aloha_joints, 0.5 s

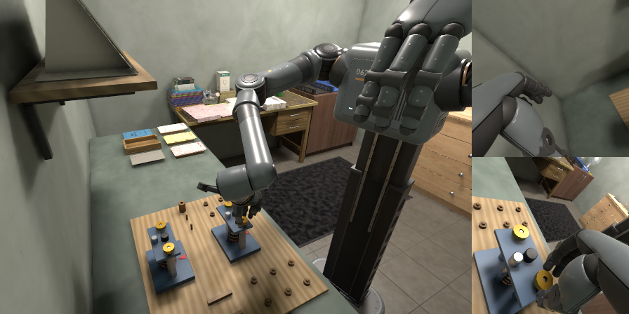R joints 70 33 -82 75 100 -104 -148, 520 -137 153, 0 0 -100, -91 -40 0, 30, tips 17 23 123, 26 69 124, 6 70 125, -13 40 67. L joints 153 73 -131 112 107 -57 56, 579 179 587, 0 0 -100, -100 -1 0, 96, tips 17 13 122, 29 -106 123, 6 -107 125, -18 -107 121. Torso joints 828. Base. Camera 917 282 674, -57 -66 -48, -76 65 1
[2.676, 1.279, -2.283, 1.957, 1.860, -0.998, 0.973, 1.00, 0.017, 0.013, 0.122, 0.029, -0.106, 0.123, 0.006, -0.107, 0.125, -0.018, -0.107, 0.121, 1.230, 0.583, -1.434, 1.311, 1.750, -1.819, -2.582, 0.31, 0.017, 0.023, 0.123, 0.026, 0.069, 0.124, 0.006, 0.070, 0.125, -0.013, 0.040, 0.067, 0.828, 0.000, 0.000, 0.000]

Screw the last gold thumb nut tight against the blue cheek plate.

[2.675, 1.278, -2.283, 1.956, 1.860, -0.997, 0.973, 1.00, 0.017, 0.013, 0.122, 0.029, -0.106, 0.123, 0.006, -0.107, 0.125, -0.018, -0.107, 0.121, 1.225, 0.591, -1.436, 1.315, 1.744, -1.811, -2.582, 0.26, 0.017, 0.027, 0.124, 0.025, 0.070, 0.125, 0.006, 0.066, 0.125, -0.013, 0.040, 0.067, 0.828, 0.000, 0.000, 0.000]
